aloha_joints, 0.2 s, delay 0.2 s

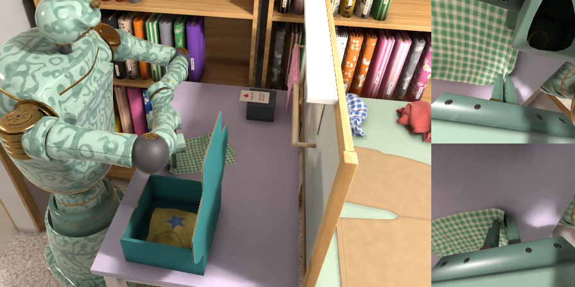R joints 102 6 -113 111 -122 77 154, 359 29 19, 1 6 -100, -93 -38 -3, 16. L joints 66 41 -82 138 96 -117 64, 324 127 22, 6 -5 -100, -93 -38 -3, 4. Torso joints 249. Base. Camera 663 -865 944, -12 74 -66, 99 16 0
[1.154, 0.722, -1.439, 2.415, 1.673, -2.047, 1.118, 0.03, 1.775, 0.104, -1.971, 1.940, -2.135, 1.350, 2.680, 0.15, 0.249, 0.000, 0.000, 0.000]

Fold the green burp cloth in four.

[1.154, 0.722, -1.438, 2.415, 1.673, -2.046, 1.117, 0.01, 1.784, 0.087, -1.975, 1.950, -2.122, 1.380, 2.687, 0.29, 0.249, 0.000, 0.000, 0.000]
